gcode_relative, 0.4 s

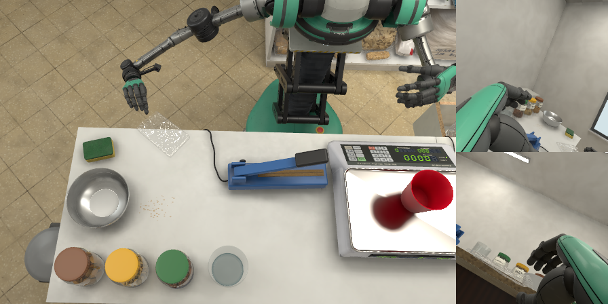R 360 -675 2, 92 32 -24, 23 9 97, 42, tips 15 18 125, 21 75 126, 4 75 125, -12 76 122, -28 78 109. L 453 73 371, -20 -92 -33, -86 33 -40, 96, tips 15 12 123, 21 -106 124, 4 -106 125, -13 -107 122, -28 -104 102. Camera 1025 -388 1236, -38 1 -93, -2 100 2

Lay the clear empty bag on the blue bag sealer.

T1 G91 G1 X21.9 Y8.1 Z0.1 A0.0 B0.0 C0.8 S42.1
T2 G91 G1 X0.1 Y0.0 Z0.0
